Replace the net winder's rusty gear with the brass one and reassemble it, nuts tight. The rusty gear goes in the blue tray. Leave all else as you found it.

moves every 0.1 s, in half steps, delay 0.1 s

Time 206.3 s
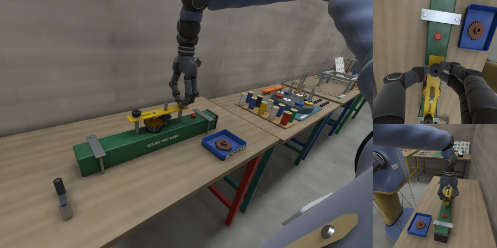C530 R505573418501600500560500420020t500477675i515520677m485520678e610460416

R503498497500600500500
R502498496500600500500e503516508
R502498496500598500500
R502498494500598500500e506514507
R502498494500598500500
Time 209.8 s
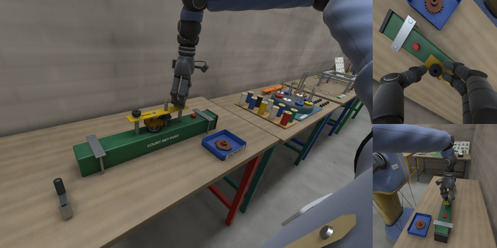C530 R505573418501600500479500402036t500470676i515529678m485528678e611466419

R497498497502404501500e498488495
R495498496502404501500
R497496497500402500500
R500496496500400500500e498490495
R500498496500398500500
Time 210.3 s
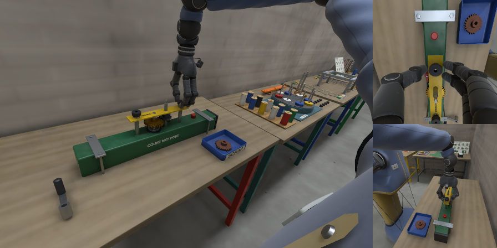C530 R504573418501600500563500422036t500470677i515529678m485528678e610463418

R498496495500398500500
R500498496500400500500e500490494
R500496496500398500500
R498496495500398500500
R500498496500398500500e496488494
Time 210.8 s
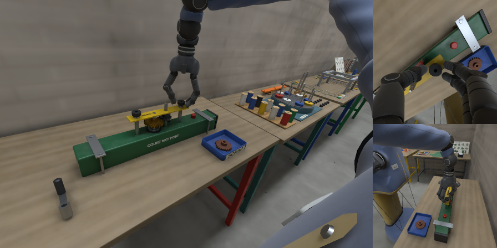C530 R504573418500600500600500504036t500470677i515529678m485528678e610459416

R500498496500400500500
R500496496502400501500
R502496496502398501500t500504500i500496500m500497500e501488492
R502496496500398500500t500506500i500494500m500495500
R502496496500400500500t500506500
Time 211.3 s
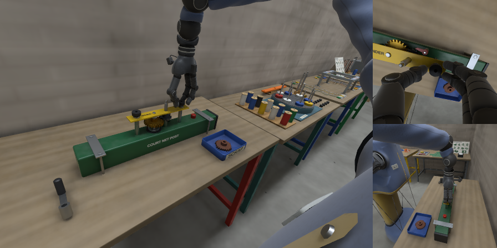C530 R505573417500600500557500582032t500472677i515527678m485527678e609455414

R502498496500428500500i500495500m500495500e498492495
R502498496500468500500t500504499i500497499m500498500
Rt500509496i500493497m500494498
R499498497500500500500t500515494i500489496m500491497
R499496497t500512495i500490497m500492497
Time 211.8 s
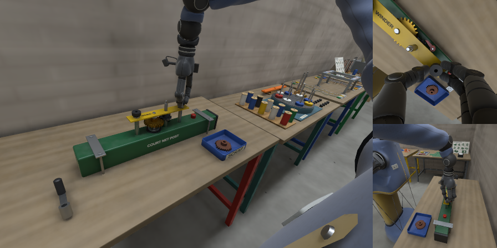C530 R505573417500600500519500598022t500477676i515522678m485522678e609452412

R499496497500528500500t500513495i500490496m500492497
R499496497500568500500
R497496497500594500500t500509497i500493498m500495499e500518511
R496496498500600500500t500511496i500491498m500494498
R498496499500602500500t500515494i500488496m500491497
